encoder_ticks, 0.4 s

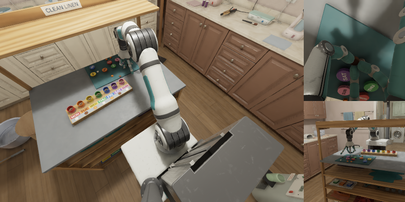R joints 10 46 69 0 64 -73, 716 -118 41, 1 0 -100, 46 89 1, 12, tips 0 -14 133, 107 -35 134, 9 11 133, -8 11 133, -108 -35 134. Torso joints 585. Base. Camera -1 146 676, 43 -30 -85, -58 -82 0
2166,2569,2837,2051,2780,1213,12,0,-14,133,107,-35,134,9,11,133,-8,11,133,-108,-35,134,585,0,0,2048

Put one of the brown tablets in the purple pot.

2092,2425,3037,2053,2727,1114,0,0,-11,131,106,-34,135,7,9,131,-7,9,132,-107,-34,135,585,0,0,2048
